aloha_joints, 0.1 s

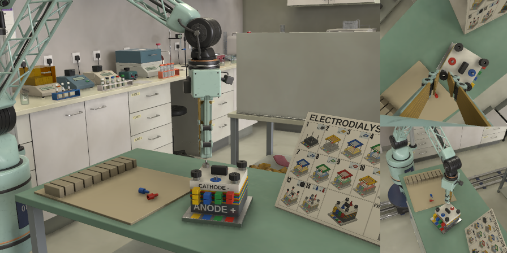R joints 13 35 86 0 58 -27, 844 -185 1018, -1 0 -100, 25 -97 0, 28. Torso joints 36. Base. Camera 1005 -1465 1397, -15 96 -23, 99 15 -3
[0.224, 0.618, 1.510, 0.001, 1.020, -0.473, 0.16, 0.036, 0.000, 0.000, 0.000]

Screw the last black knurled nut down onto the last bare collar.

[0.223, 0.616, 1.518, 0.001, 1.004, -0.472, 0.13, 0.036, 0.000, 0.000, 0.000]
